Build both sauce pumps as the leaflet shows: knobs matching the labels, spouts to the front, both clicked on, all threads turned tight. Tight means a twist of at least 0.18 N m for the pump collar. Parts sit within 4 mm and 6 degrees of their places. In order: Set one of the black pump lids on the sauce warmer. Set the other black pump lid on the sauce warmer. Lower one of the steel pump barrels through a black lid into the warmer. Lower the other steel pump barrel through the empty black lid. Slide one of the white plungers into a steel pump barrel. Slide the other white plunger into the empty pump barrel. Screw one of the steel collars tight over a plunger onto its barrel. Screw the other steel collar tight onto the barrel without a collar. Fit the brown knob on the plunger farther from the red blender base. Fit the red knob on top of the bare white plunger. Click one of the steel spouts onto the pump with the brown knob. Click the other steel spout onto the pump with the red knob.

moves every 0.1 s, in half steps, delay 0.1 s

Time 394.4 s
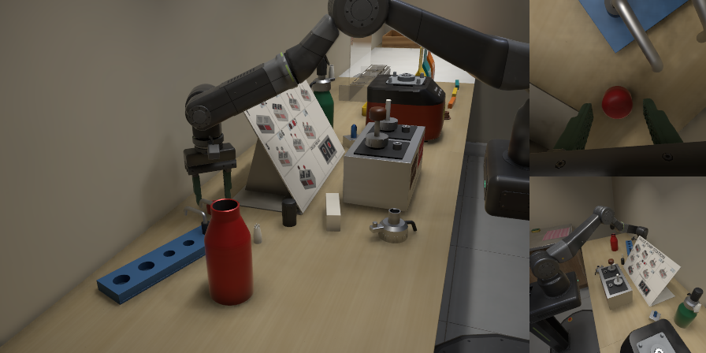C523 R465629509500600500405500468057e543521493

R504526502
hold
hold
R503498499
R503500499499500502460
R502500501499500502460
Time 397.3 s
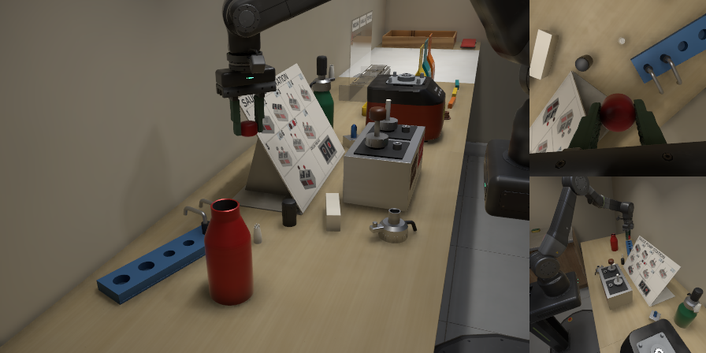C523 R491578491499600500408499460036e571478484

R596450532501494498500
R596462545499494497500
R596474554499494497500
R591484563500494500500
R588494570500494500500
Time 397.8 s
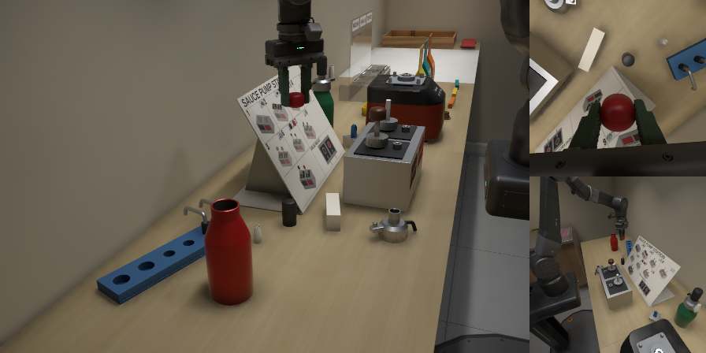C523 R516568502500600500411500455036e592462489

R586498574
R586502574501496498500
R585502576503496499500
R585502576503496499500
R584502573500496500500
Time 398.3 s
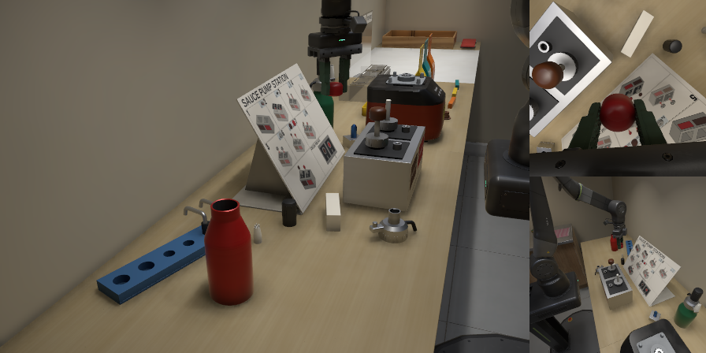C523 R538568522500600500412500452036e607455497

R584502573500496500500
R583502575501496498500
R583504575501494498500
R582504574
R579506570502496501500
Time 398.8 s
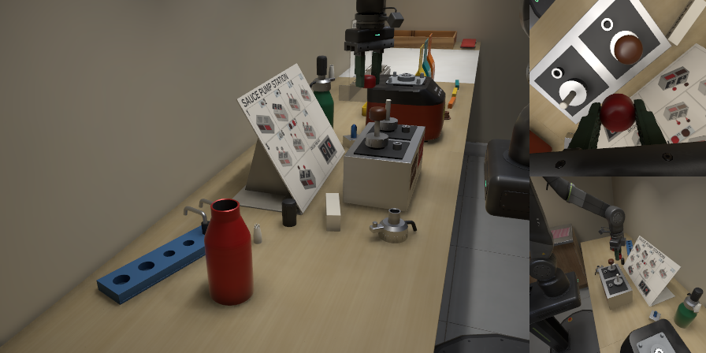C523 R560570541500600499415499448036e619452502

R572520562503496499500
R559532552
R533538532501498498500
R513536513
R502522501
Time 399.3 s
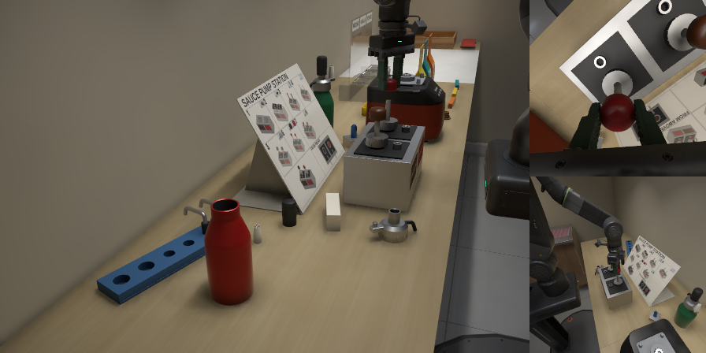C523 R575577555500600500416500446036e621452507

R501508498
hold
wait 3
R499500497
hold
hold
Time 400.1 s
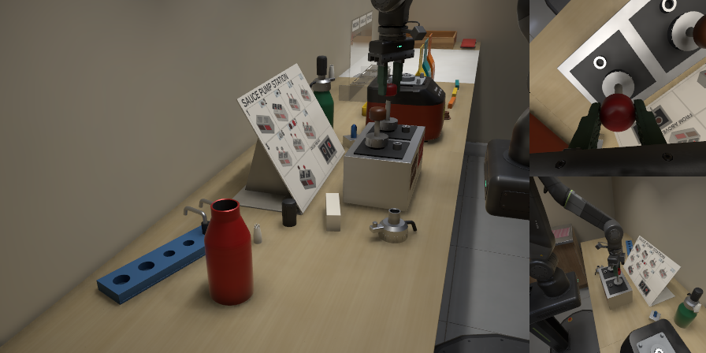C523 R575579555500600500416500446036e619453509

hold
R502506496
R502514496
R502518496
R501518498
R501516498
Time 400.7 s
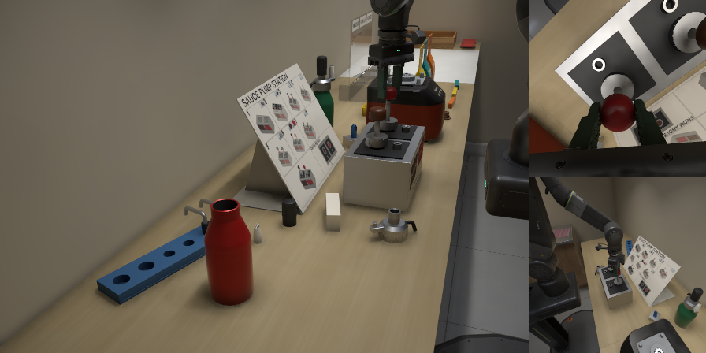C523 R575581554500600500416500446036e617453510

R501514498
R501508498
hold
hold
R501508498
R501518498
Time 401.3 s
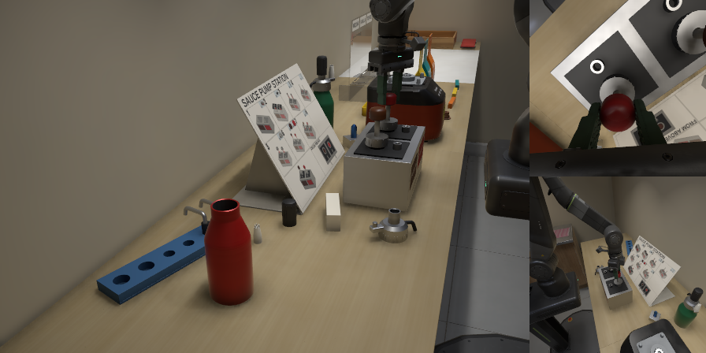C523 R575584554500600500416500446036e614454511

R501528498
R501536498
hold
R502534496
hold
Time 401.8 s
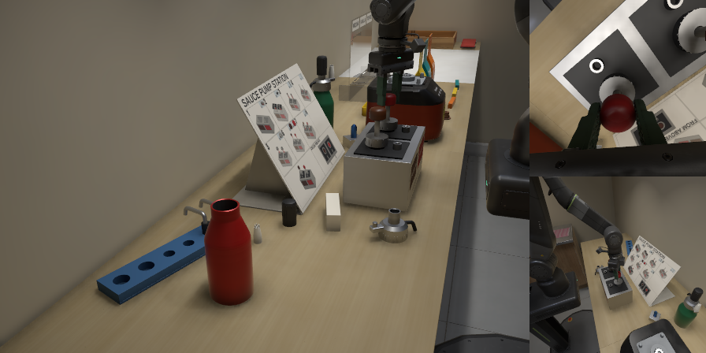C523 R574585554499600501416500446037e613454512

hold
R502522496
R502512496
R502500496
R502492496
R501490498
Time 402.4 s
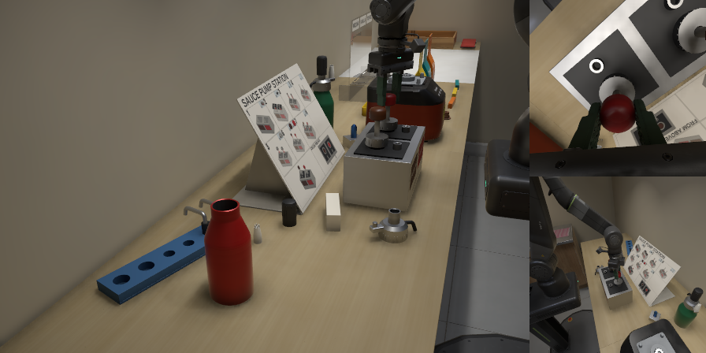C523 R574585554500600501416500446036e614454511

hold
hold
hold
R503504499
R503510499500500500518
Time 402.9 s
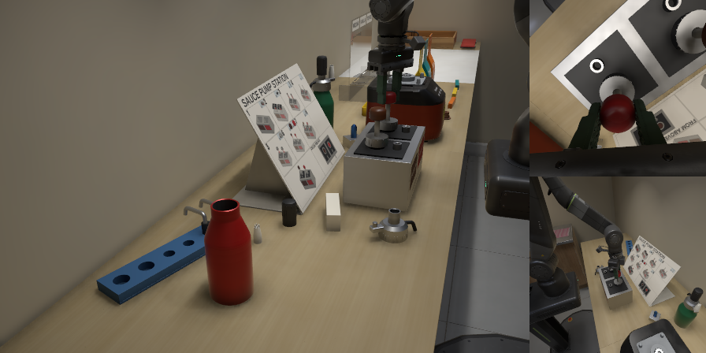C523 R575584554500600500416500446036e615454511

hold
R501502498
hold
hold
hold
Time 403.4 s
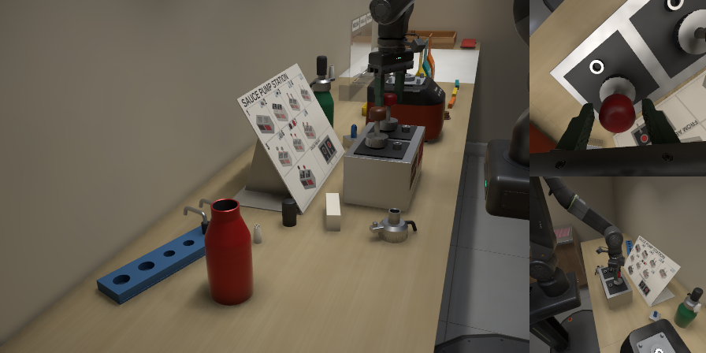C523 R575585554500600500416500446054e614454511

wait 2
R501482498
R499466497500500500497
R496452489
R490448479
R478446458500496500495
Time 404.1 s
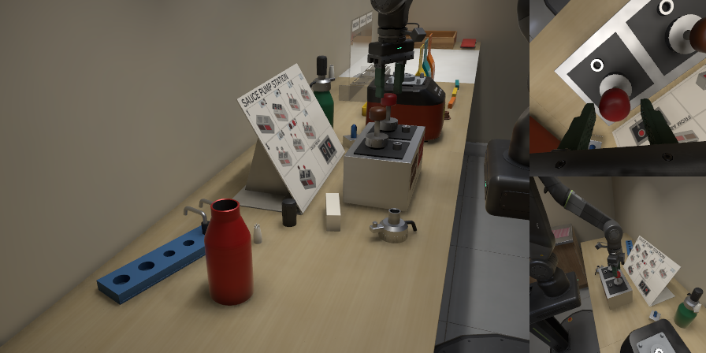C523 R574578553500600500416500446051e618453508

R467452437500492500490
R454458421500492500500
R442466418499492502496
R432474422499492502500
R425482427498492499500
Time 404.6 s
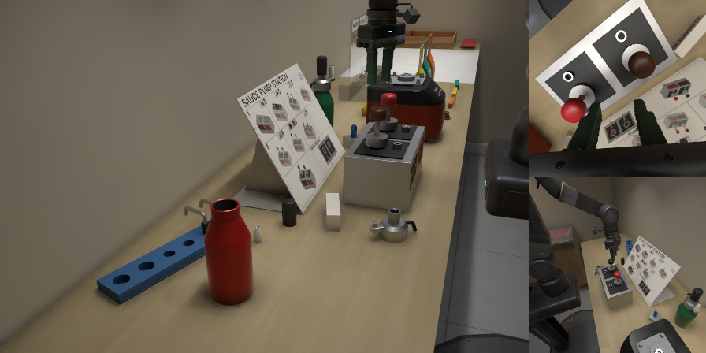C523 R560566533500600501420500440037e625450498

R417488430498492499500
R413494432499492502496
R414498435499492502500
R412500439499492502500
R411502440497492501500
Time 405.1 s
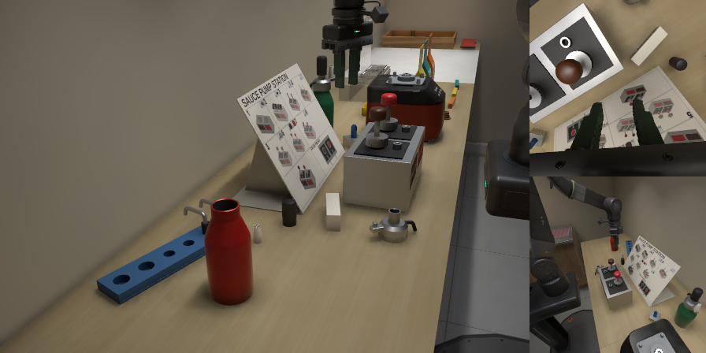C523 R540564517500600500424500435033e615452496

R411504440498494499497
R410512442500494500500
R411520445499492502500
R414530448499494502500
R416540454499494502500
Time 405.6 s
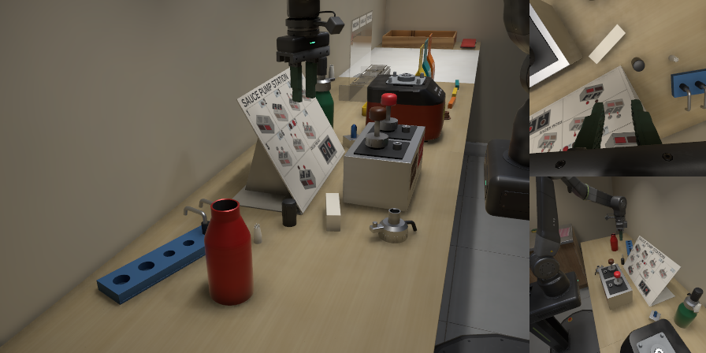C523 R516567501500600500429500430030e596460490

R418552459499494502500
R421558465499496502500
R426566470499496502500
R428570473499496502500
R429572476499496502500
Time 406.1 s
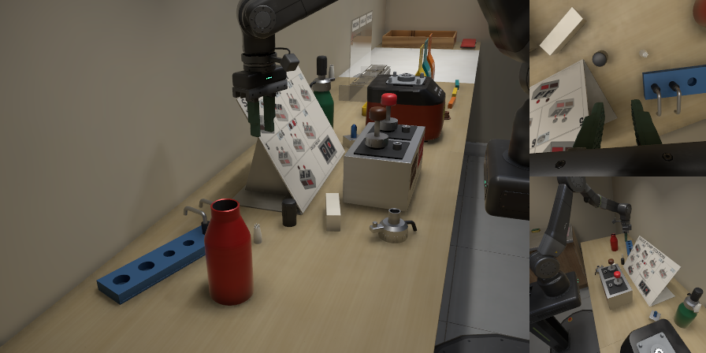C523 R494583491500600500432500427030e575474485

R429574476499496502500
R434574476501496503500
R441572480502496501500
R453570483
R463568489499498502500
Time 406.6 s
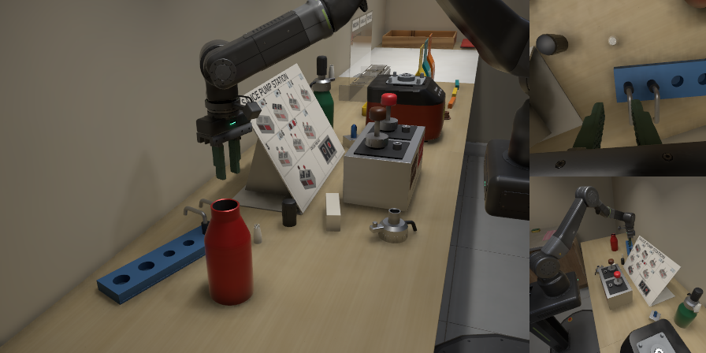C523 R476603485501600501435501424030e557495480

R480554495
R494538499
R500520500
hold
hold
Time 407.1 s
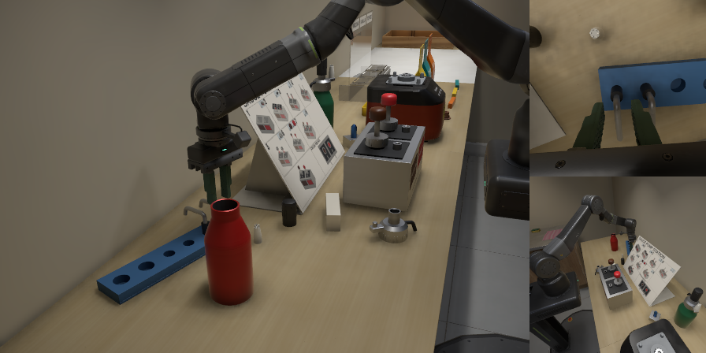C523 R471614483500600500435500424030e550506479

hold
hold
R504498502
R505496503
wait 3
R501516503
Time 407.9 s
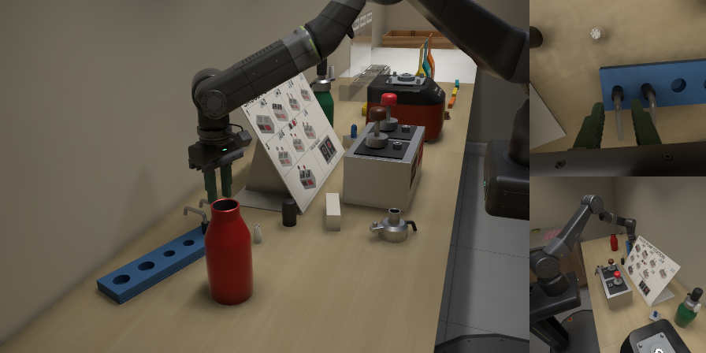C523 R472614483500600500435500424030e550506479

R501534503
R501550503
R502552501
R504544502
R504530502
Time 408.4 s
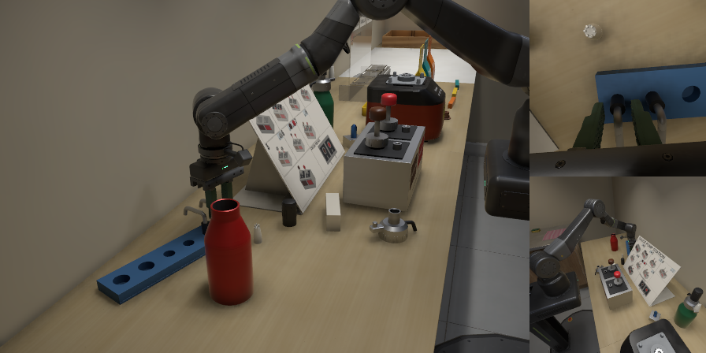C523 R472625484500600500435500424030e548512478

R504514502
R502504501
hold
R502498501500500500470
hold
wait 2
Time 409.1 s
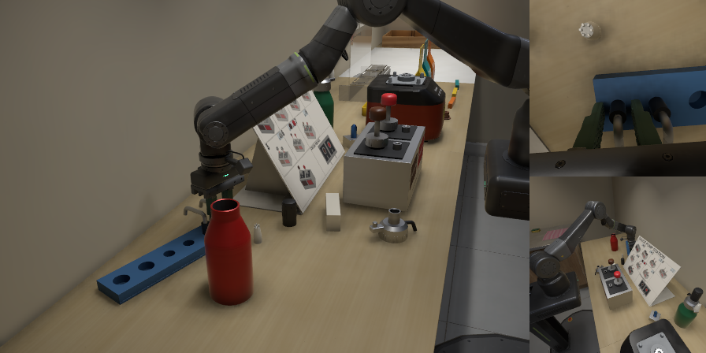C523 R472628484500600500435500424030e546514478

hold
hold
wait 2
R502482501
R506464501
R521450503500494500500
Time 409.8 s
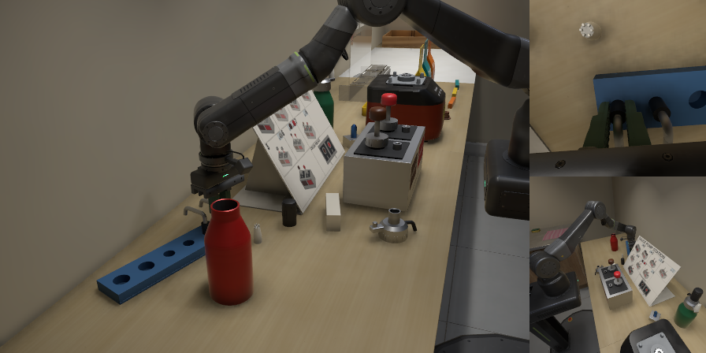C523 R472627484500600500435500424016e547514478

R540446504500484500500
R564444507500474500500
R581444507498466499500
R591444509499462497500
R596444509501460498500
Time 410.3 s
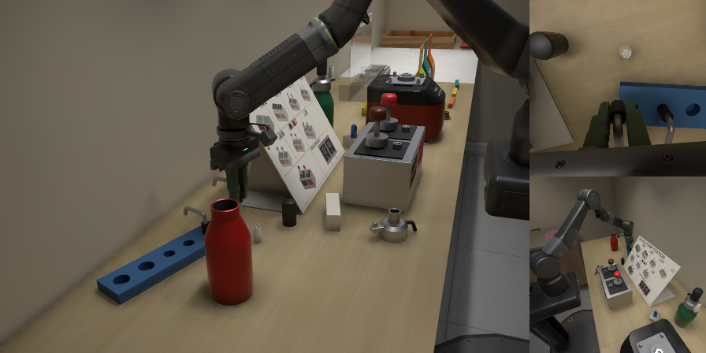C523 R484614485500600500449500414016e556496479

R598446510501460498500
R598446510500460500500
R596446509500458500500
R598448510499454497500
R598454513499450497500
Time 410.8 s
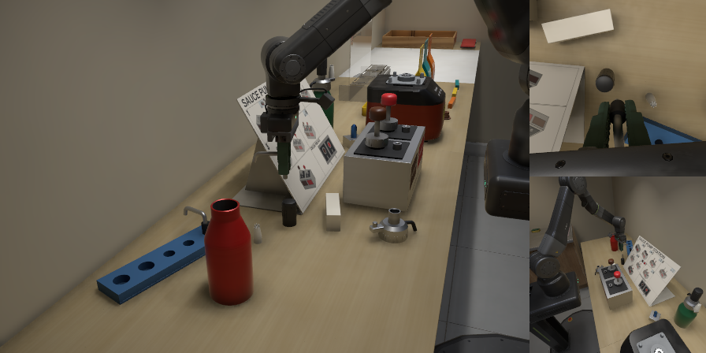C523 R509599487500600500485500401016e575475482

R598460517501446498500
R595466520500440500500
R590472520498438499500
R583480521499438497500
R579486521501438498500
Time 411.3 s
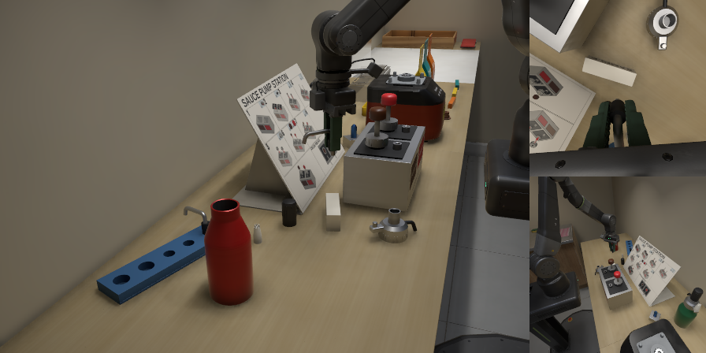C523 R534590492500600499536499407016e594461485

R572492522500438500500
R569496523498438499500
R566498524498438499500
R564498523498438499500
R564500523500438500500
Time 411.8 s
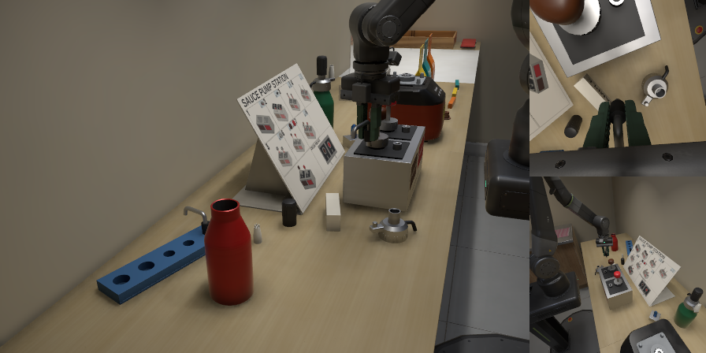C523 R553588498501600499581498441016e607455488

R563500522500436500500
R560498523498436499500
R556498523498438499500
R548500524498438499500
R542500523498438499500
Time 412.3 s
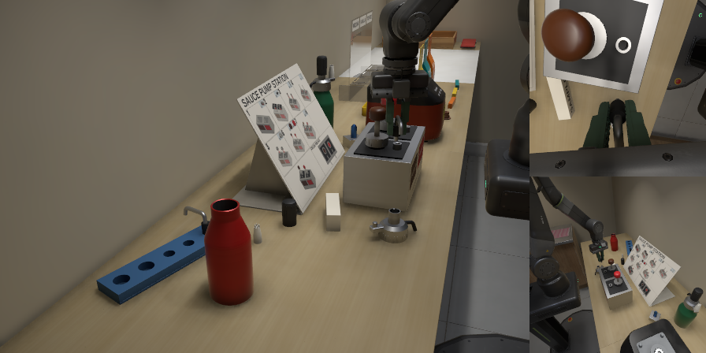C523 R569588504502600499600498495016e617452491

R534500526498438499500
R525500526499438502500
R515500528499438502500
R505498529498436499500
R495500529498438499500
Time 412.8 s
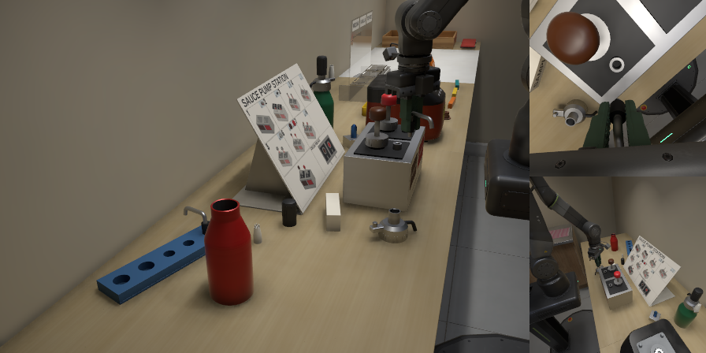C523 R577588510502600499586499550016e621451494

R486502529497440501500
R484504528497444501500
R488508525499450502500
R491516518500464500500
R496520509500478500500
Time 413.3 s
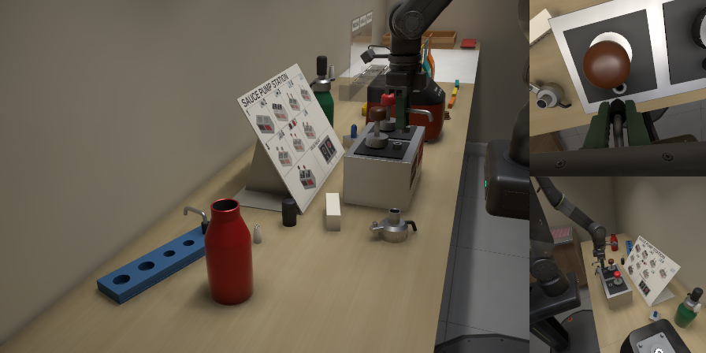C523 R574589518503600498549500587016e617452497

R498514504500490500500
hold
R502500501
hold
hold
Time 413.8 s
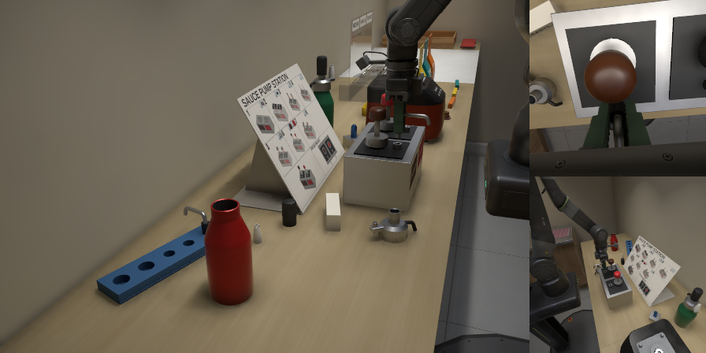C523 R573592519503600498540500592016e612453498

hold
R501500498
R499500497
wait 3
R502510501500498500500
R502520501
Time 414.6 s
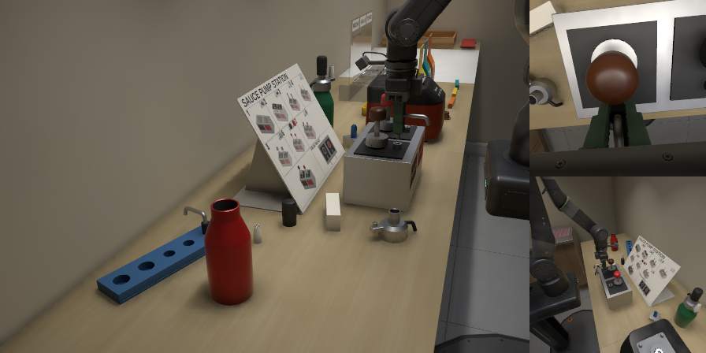C523 R573592519503600498540500592016e612453498

R499524502
R500522500
R502522501
R503524499
R503524499
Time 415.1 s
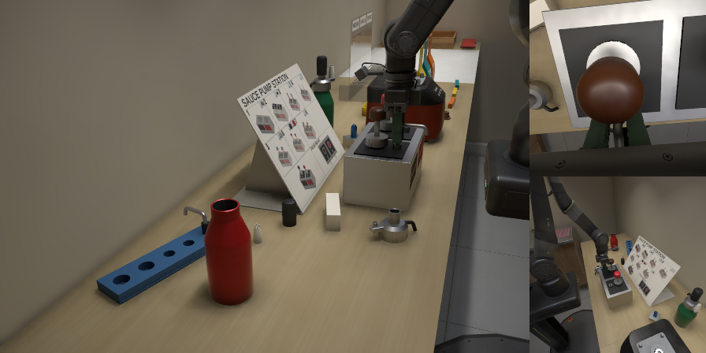C523 R573598519504600498539500592016e605456499

R502530501
R503530499
R503526499
R497500501500500500500
hold
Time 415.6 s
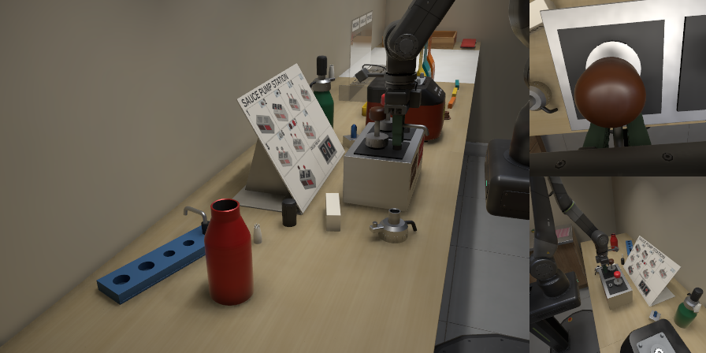C523 R573599519503600499539500592016e604456499

hold
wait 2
R500496500
R500492500
hold
R500494500
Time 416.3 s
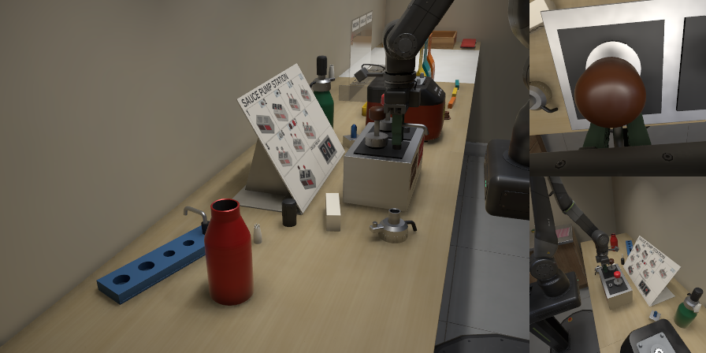C523 R573598519504600498539500592016e604456499

hold
hold
R500500500
R499506502499500502513
hold
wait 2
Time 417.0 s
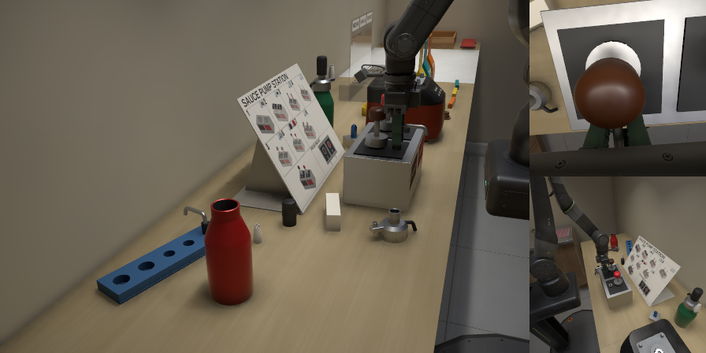C523 R573599519504600498539500592016e604456499

hold
R503500499
hold
hold
hold
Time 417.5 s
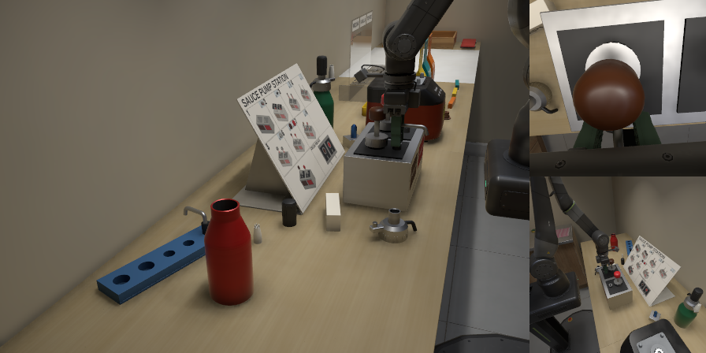C523 R573599519503600498539501592029e604457499

R501482498
R501462498
R501446498
R498436499
R488420496500502500500
R474412489
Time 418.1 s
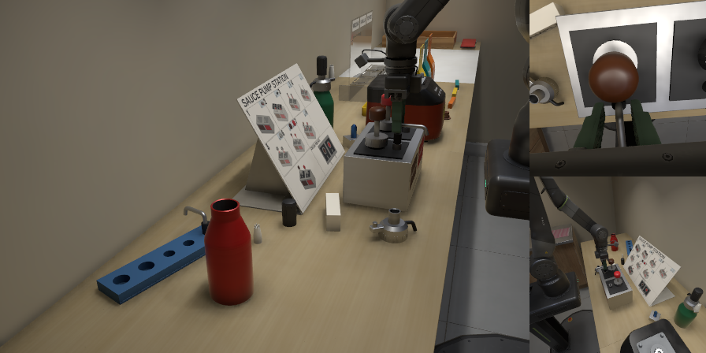C523 R572589519503600498539501592029e615452497

R444428477502504501500
R417454465502508501500
R400478459501508498500
R393490458500508500500
R393496458500508500500
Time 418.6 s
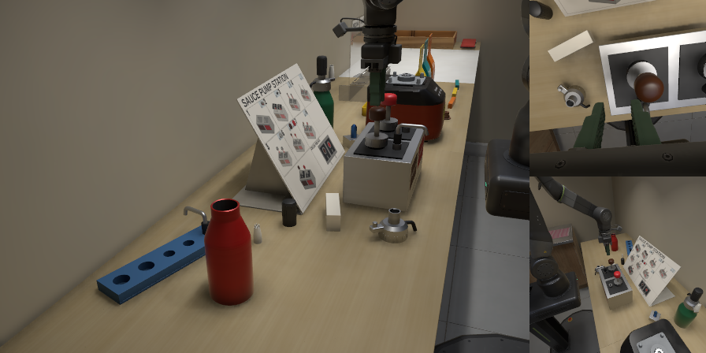C523 R556573512503600499543500590029e619451494

R396498457499510502500
R396500457501510503500
R398500458501508503500
R398500458501508503500
R396500457499508502500
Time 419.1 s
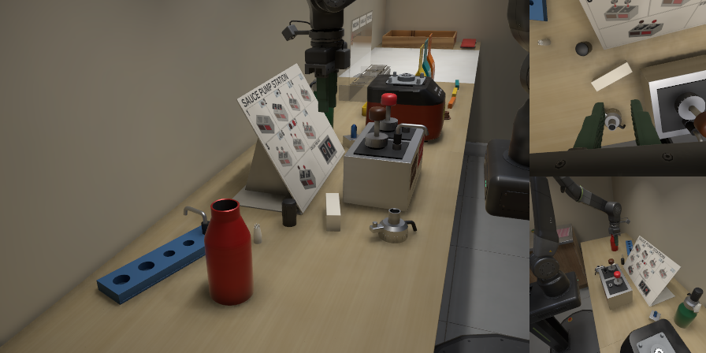C523 R527572501502600500551499586029e599458490

R398504458499508502500
R398508458499508502500
R400518459501510503500
R403530461501508503500
R408544461499508502500
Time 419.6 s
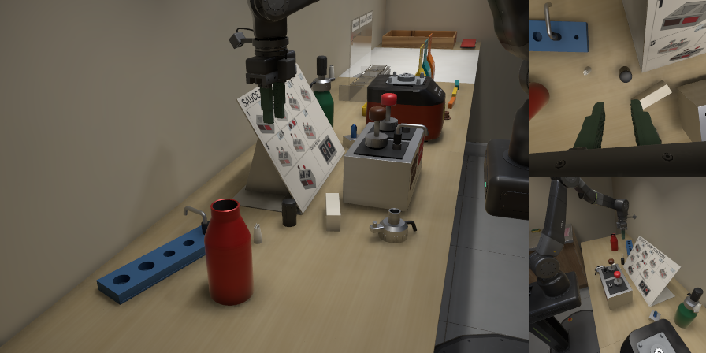C523 R497576489501600500558499581029e575474483

R413554464499508502500
R420566467499506502500
R427574471501506503500
R435580474500506504500
R442580478498504504500
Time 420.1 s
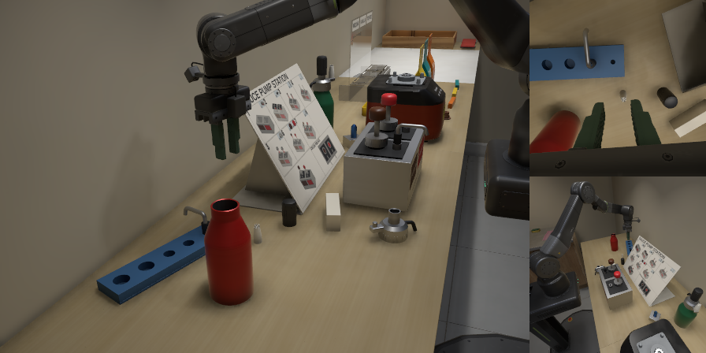C523 R476590480501600500563499578029e559492478

R453578483499504502500
R464574487
R479560492499502502500
R493542496
R500520500
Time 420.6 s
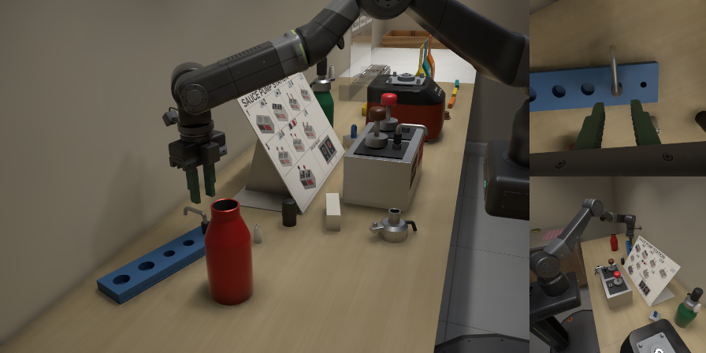C523 R464611475501600500565500576029e548512475

hold
hold
R504498502
R504502502
R504514502
R504530500
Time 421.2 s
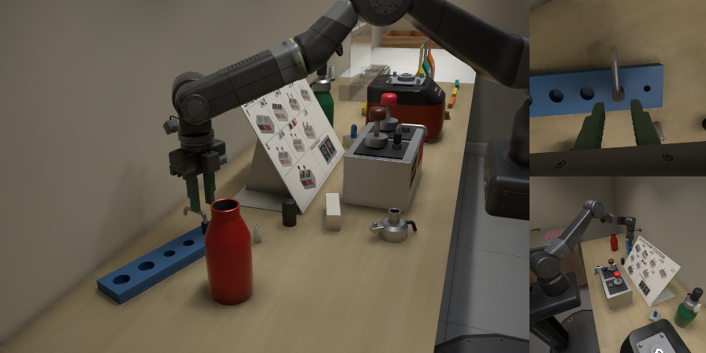C523 R464614475500600500565500576029e547514474

R504546500
R504552500
R504546500502500501500
R504530502
R502514501
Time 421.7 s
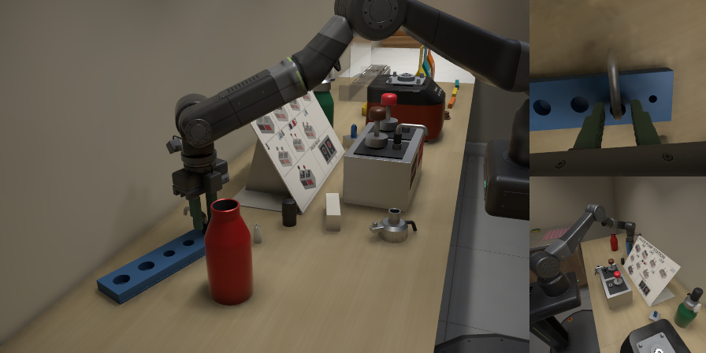C523 R464626475500600501565500576029e545521474

R502502501
hold
R504498502500500500471
hold
R502498501
